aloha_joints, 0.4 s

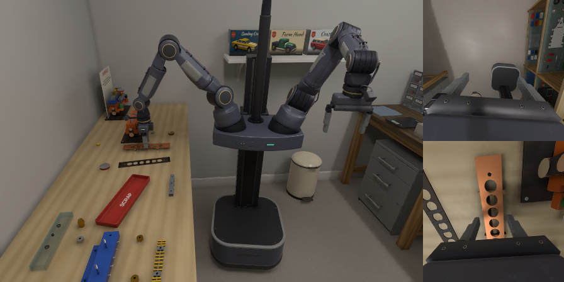R joints 59 26 -27 106 18 31 -15, 127 -589 34, 1 0 -100, -99 -17 -1, 62. L joints -7 23 0 78 -20 83 10, 495 237 321, 0 0 -100, 0 -100 0, 110. Torso joints 574. Base. Camera 1326 -164 697, -88 -6 -47, -7 100 1
[-0.129, 0.394, -0.004, 1.355, -0.348, 1.446, 0.178, 1.00, 1.032, 0.462, -0.468, 1.847, 0.309, 0.544, -0.258, 0.57, 0.574, 0.000, 0.000, 0.000]

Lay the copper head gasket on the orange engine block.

[-0.129, 0.394, -0.005, 1.355, -0.348, 1.446, 0.178, 1.00, 1.050, 0.493, -0.452, 1.837, 0.326, 0.524, -0.273, 0.57, 0.574, 0.000, 0.000, 0.000]
